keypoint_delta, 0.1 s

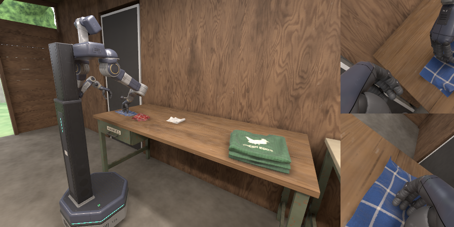R -453 429 1610, 0 100 0, -74 0 67, 39, tips 15 20 124, 21 74 125, 4 76 125, -12 71 122, -28 74 110. L -649 301 1682, 15 99 9, -84 17 -52, 30, tips 15 -25 124, 21 -69 125, 4 -69 125, -12 -70 121, -28 -72 110. Base. Camera 1243, 1 26 97, 100 -2 0

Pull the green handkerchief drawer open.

R500502500495499504504499495t500504500i500497500m500497500r500497500l500497500 L500500500504499503496501498t500500500i500499500m500500500r500500500l500499500 B500500500
